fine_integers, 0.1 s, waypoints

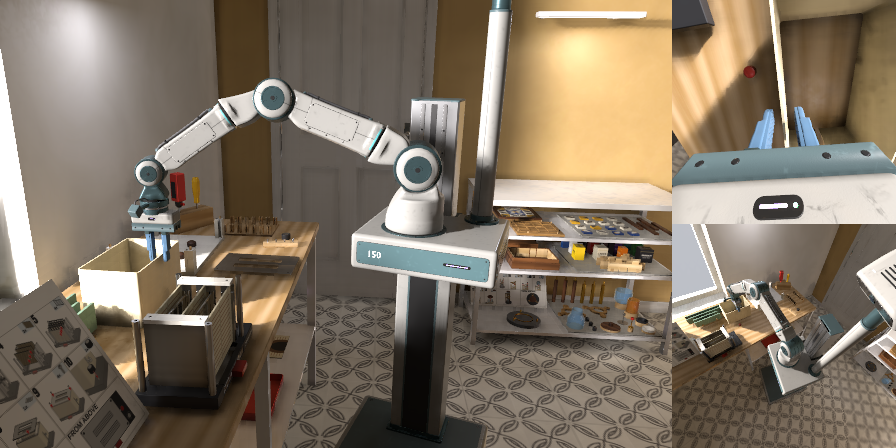R 307 -607 145, -1 0 -100, 27 -96 -1, 26. Base. Camera 1325 303 623, -89 -36 -29, -38 92 1
30689,-60658,14465,-31074,-4299,77,2588,0,0,0

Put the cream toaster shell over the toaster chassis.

30674,-60660,12373,-31110,-4364,72,2588,14,-2,-11
